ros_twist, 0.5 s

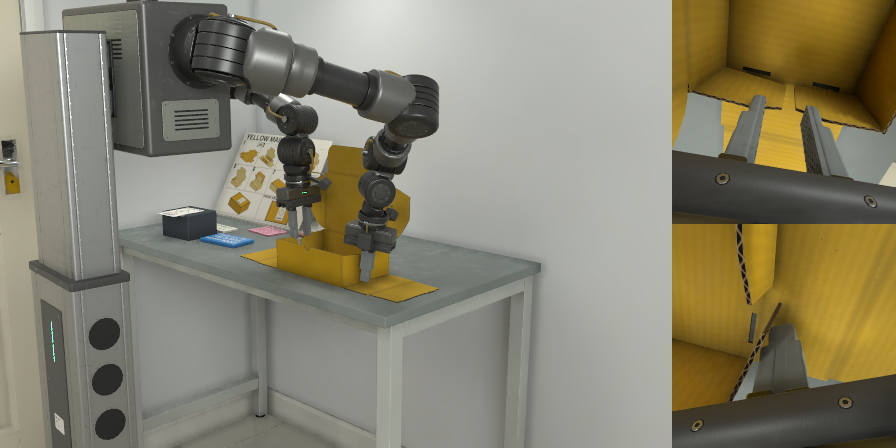R 497 -149 27, -2 15 -99, 48 -87 -14, 0. L 515 118 82, 6 0 -100, -100 -5 -6, 32. Base. Camera -687 -1454 525, 63 75 -21, 77 -64 0

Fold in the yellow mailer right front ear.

right_twist: {linear: {x: -0.047, y: 0.128, z: 0.001}, angular: {x: -0.12, y: -0.01, z: 0.00}}
right_gripper: {position: 0.000}
left_twist: {linear: {x: 0.000, y: 0.000, z: 0.000}, angular: {x: 0.00, y: 0.00, z: 0.00}}
left_gripper: {position: 0.034}
cmd_vel: {linear: {x: 0.000, y: 0.000}, angular: {z: 0.000}}
